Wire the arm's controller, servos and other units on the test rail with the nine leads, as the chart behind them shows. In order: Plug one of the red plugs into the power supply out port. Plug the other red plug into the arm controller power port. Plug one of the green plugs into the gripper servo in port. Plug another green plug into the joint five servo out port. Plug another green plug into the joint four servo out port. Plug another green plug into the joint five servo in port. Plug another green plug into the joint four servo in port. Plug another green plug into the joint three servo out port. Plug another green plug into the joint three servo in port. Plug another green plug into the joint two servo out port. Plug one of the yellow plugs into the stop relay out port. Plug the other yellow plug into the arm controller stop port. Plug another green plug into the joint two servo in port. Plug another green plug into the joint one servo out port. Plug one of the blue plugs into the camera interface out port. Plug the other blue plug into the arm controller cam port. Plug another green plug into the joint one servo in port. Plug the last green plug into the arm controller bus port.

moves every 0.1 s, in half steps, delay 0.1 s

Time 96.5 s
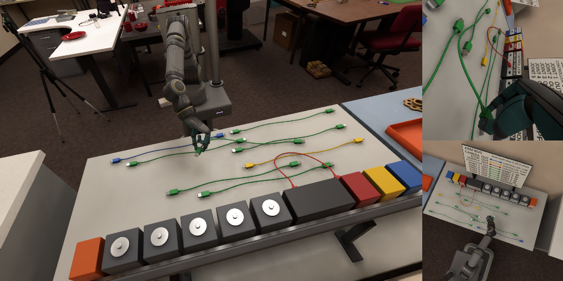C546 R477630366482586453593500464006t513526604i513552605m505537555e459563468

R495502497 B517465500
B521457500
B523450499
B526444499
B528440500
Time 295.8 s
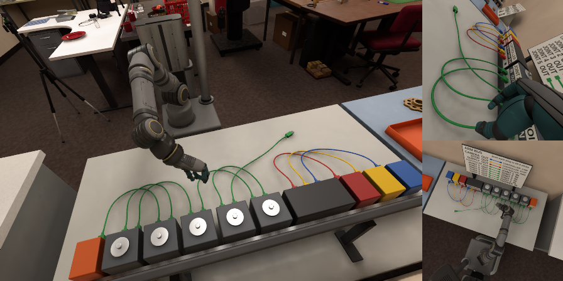C546 R474631335501600496596498473016t514520605i513559606m505537560e435569416

R374502552551560475500
R376502549547558470500
R382502547544558466500
R395504541539558463500
R413504536535554463500
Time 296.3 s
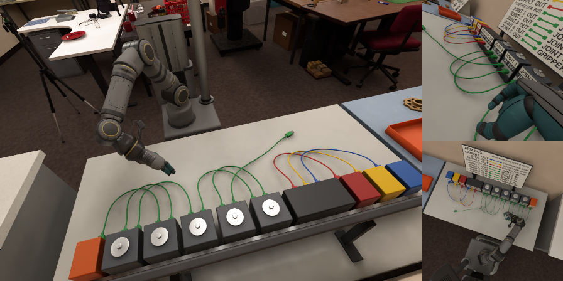C546 R451631346521595524579498438015t513520604i513559606m505537562e429567423

R443502524524538472500
R472502511514520485500
hold
hold
hold
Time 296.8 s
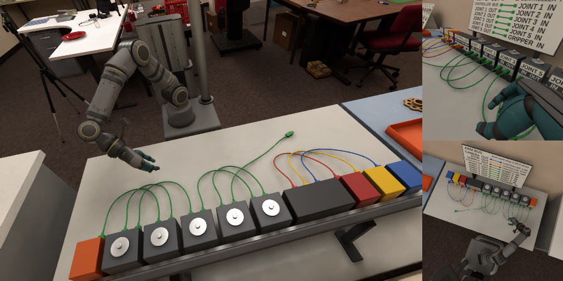C546 R438631352548582532556499417015t513520604i513559606m505537562e425567425

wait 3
R501500498
hold
hold
B500502500
R500500500 B499508500
B499516500
B498525500
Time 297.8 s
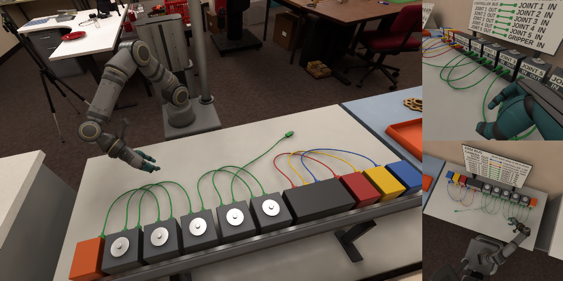C546 R439632352548582532556499417015t513520604i513559606m505537562e426567425

B497533499
B496541499
B495549499
B494555500
B494560500
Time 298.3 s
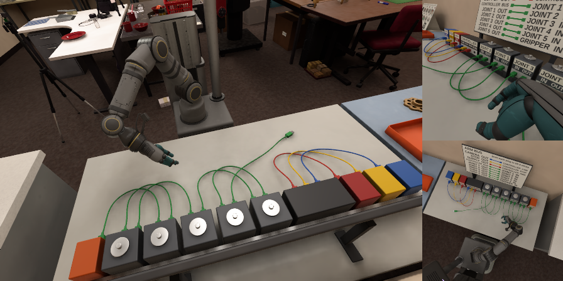C546 R456632357548582532556499417015t513520604i513559606m505537562e443567431

B494565499
B493569499
B493572499
B493573499
B493573499
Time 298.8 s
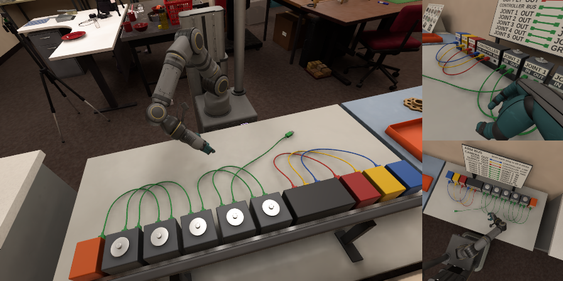C546 R486632367548582532556499417015t513520604i513559606m505537562e476567442

B493572499
B493571499
B493568499
B494564499
B495559500
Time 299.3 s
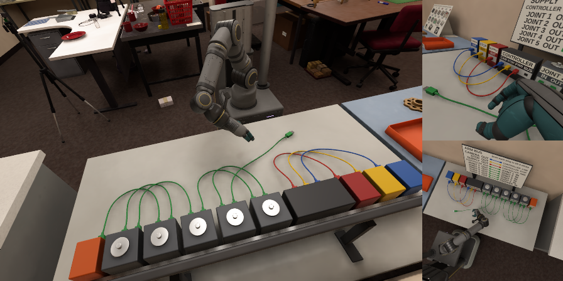C546 R525632380548582531556499417015t513520604i513559606m505537562e511567454

B495553500
B495547499
B496539499
B497531500
B498523500
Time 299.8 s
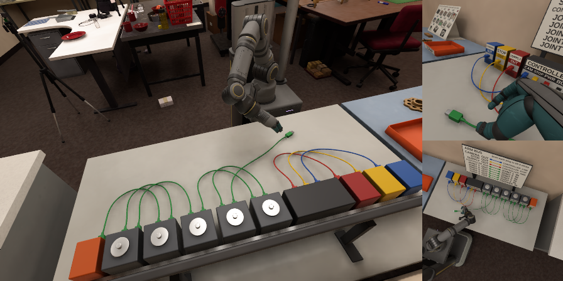C546 R550631389548582531556499417015t513520604i513559606m505537562e537567462

B499514500
hold
hold
hold
hold
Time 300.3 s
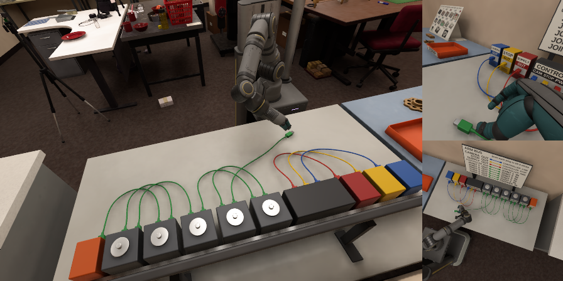C546 R556632390548582531556499417015t513520604i513559606m505537562e543567464

R503504499
R513524506
R528548512
R539568517
R542578519
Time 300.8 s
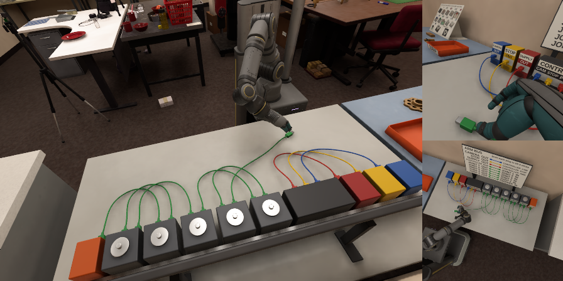C546 R559636391548582531556499417015t513520604i513559606m505537562e543567464

R533572515
R522560511
R511538505
hold
hold
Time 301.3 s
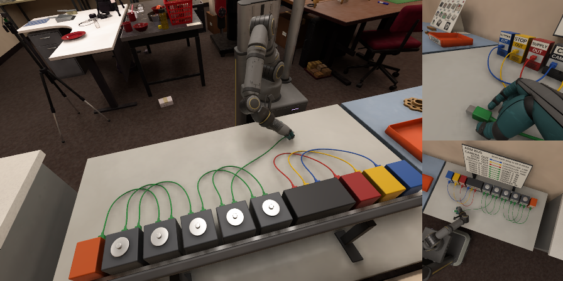C546 R564649394548582531556499417015t513520604i513559606m505537562e542568462

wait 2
R498502499t500504500i500494500
hold
R498504499t499504500i500493499
Rt499504500i500492499
R500502500502500501500
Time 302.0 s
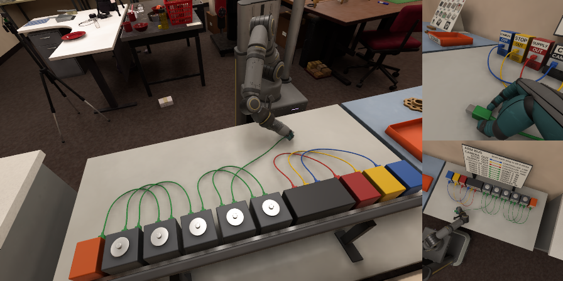C546 R564649394548582531556499417010t513523604i513555606m505537562e542568462

R500498500t499502500i500499500
R500480500500508500500t499503499i500497499
R497454498500522500500t500508498i501493498m500500498
R491426488500544500500m500500497
R483410471500564500500t501504499i501496499
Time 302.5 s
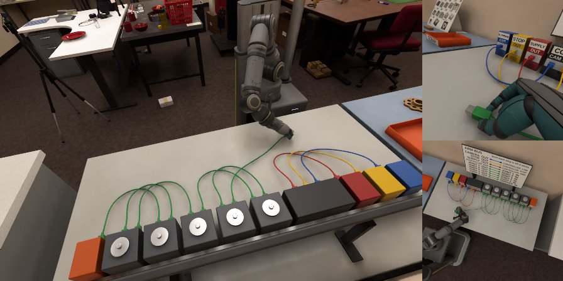C546 R564647394549582529552500415006t513525604i513551605m505537562e544567464

R470418446500576500500m500500497
R459436421499582497500
R451462404499584497500m500500497
R447480395498586499500t500505498i500495498
R446490392500586500500t501507498i501493497m500500498
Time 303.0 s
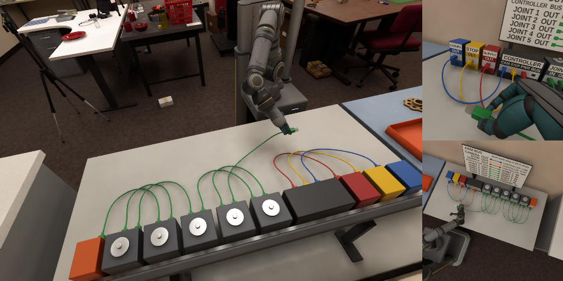C546 R558632381558582501502500400007t513525604i513551606m505537557e553562473

R447496390500586500500t501508498m500500498
R449498391500582500500t501509498i501492498m500500498
R453500394499580502500t501510497i501491497m500500498
R458502397497576501500m500501498
R464508398497574501500i502490497e567532417
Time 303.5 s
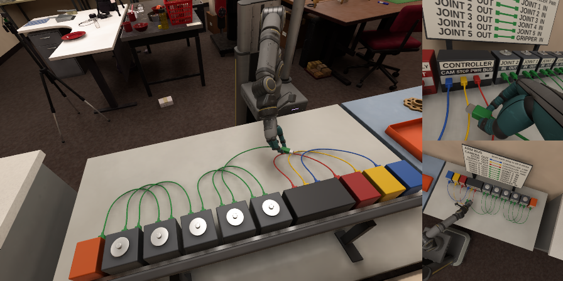C546 R546631358549582470445502416006t514526604i513551605m505537554e553564466

R471518402498574503500e595548406
R479528408500578504500
R492532418499576506500
R503532434497568505500
R510528452496550507500
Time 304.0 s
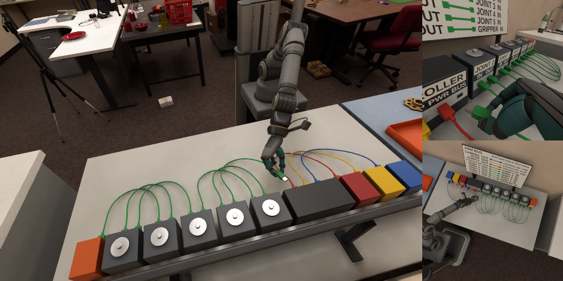C546 R540635338527582449410503457006t514526604i514550605m505538553e571574447

R510518469
R507510481500512504500
Rt500506499i500493498
Rt500503500i500496499m500500501
Rm500499502
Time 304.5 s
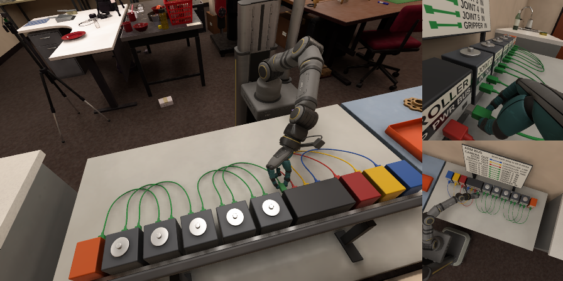C546 R541639331513582444402500478006t514526604i513551605m505538553e581585439

Rt501504499
Rt501505499m500499502
hold
hold
hold
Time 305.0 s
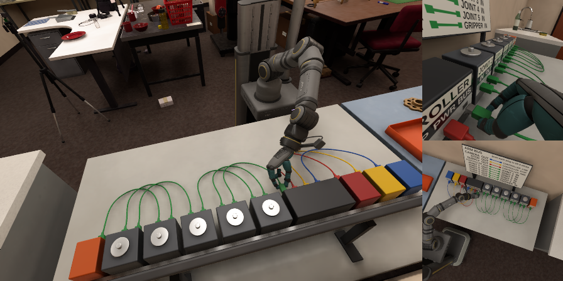C546 R541639331513582444402500478006t514525605i513551605m505537555e582585439

R497500501
hold
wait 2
R498498496505498503500
R496498495510496504500
R498498492
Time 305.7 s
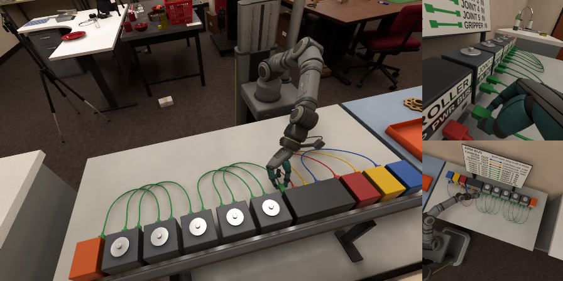C546 R540639331512583445403499477006t514525605i513551605m505537555e581585439

R499498490505498503500
R501498491
R501500491
R501498491
R501500491
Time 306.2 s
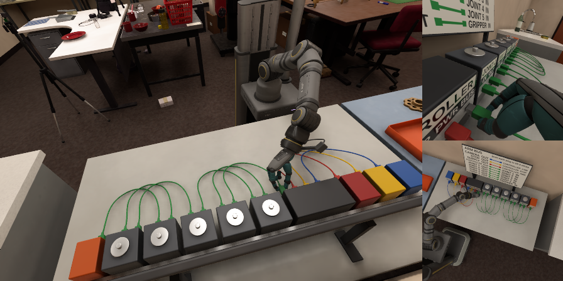C546 R540639329511585448403498476006t514525605i513551605m505537555e580587437

hold
hold
hold
Rt501508498i501492497
R502500497t502517494i503484493
R503500495499504497500t503526489i505475488
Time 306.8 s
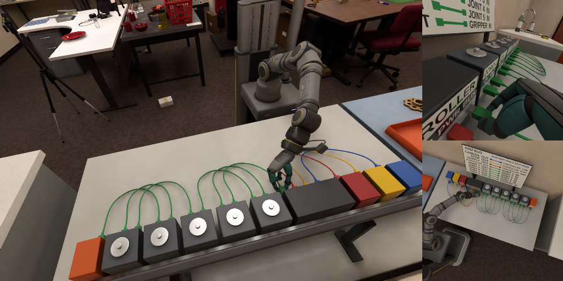C546 R540639328511585448403498476006t513525604i513550605m505537555e580588436

R505500491499506497500t505533483i507469482m500501499
R507500488499510497500t505534483i507468481m500501498
R508500486501510498500t505533483
R508502486500510500500
R508502486500508500500m500500499
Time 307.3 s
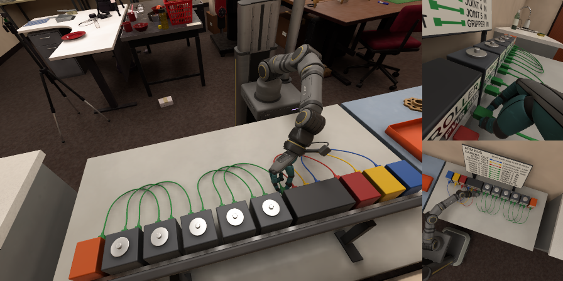C546 R541639327510585447402500482004t513527604i513550605m505538554e580590435

R510502483
R511502481
R511502478
R513502480498500499500
R510502483
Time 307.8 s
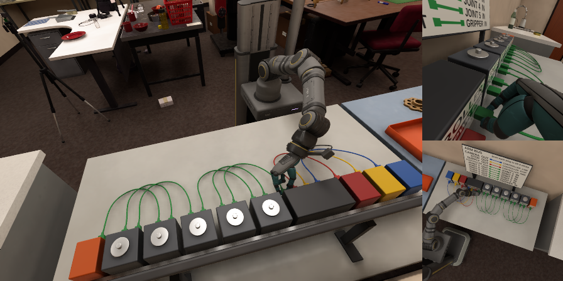C546 R542639325507585447401500485003t511528603i513551605m505538553e580594433

Rt509531484i508467480
Rt507531484i507467480
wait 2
R503500495t504517494i503481493
R497496505t501500500i500499500
R493480519t501499500i500501500
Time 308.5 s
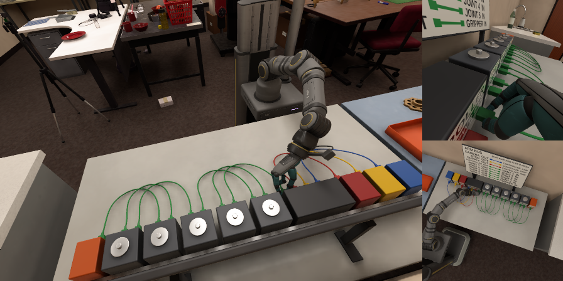C546 R542639325507584447401500486003t508529603i513551605m505538553e579595432

R490462536t501498500i500501499
R485440563t500499499i500501499
R479428584t500497500i500503500m500500501
R477422599t502494501i500505500m500500503
R475422609t503494501m500499503
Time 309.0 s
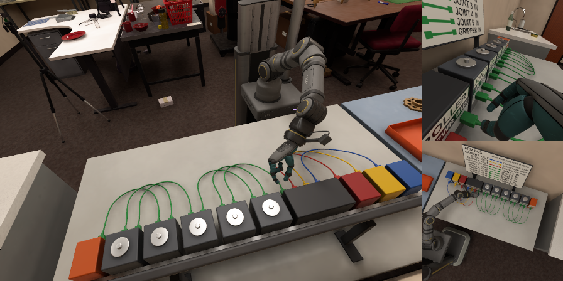C546 R540632331508584446401500485007t509526603i513554605m505538553e582584440

R476426612i500503500m500499506
R475432609m500499506
R479442595m500500505
R481454580m500500502
R488470551m500500502
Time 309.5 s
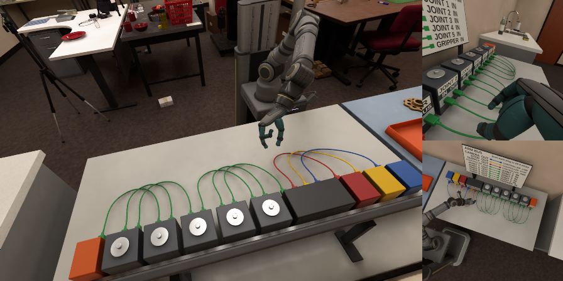C546 R535615355508584446401500485015t512520604i513559605m505536561e580567461

hold
hold
hold
hold
hold
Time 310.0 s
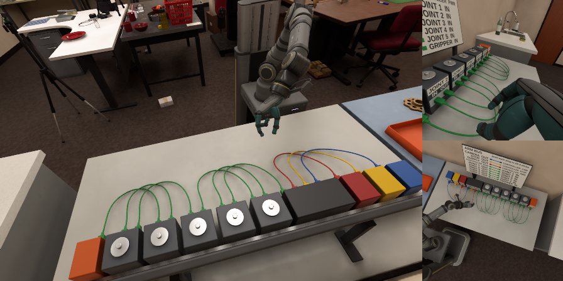C546 R534611362508584447401500485015t512520604i513559605m506536562e577564468

hold
hold
hold
hold
hold
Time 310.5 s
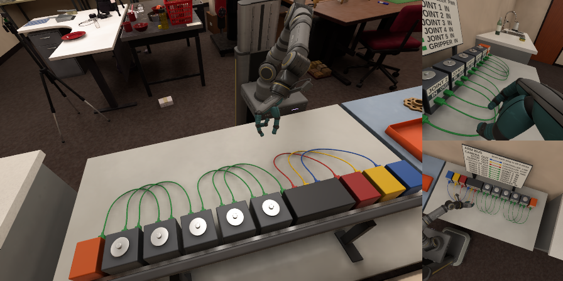C546 R534611362508584447401500485015t512520604i513559605m506536562e577564468

done
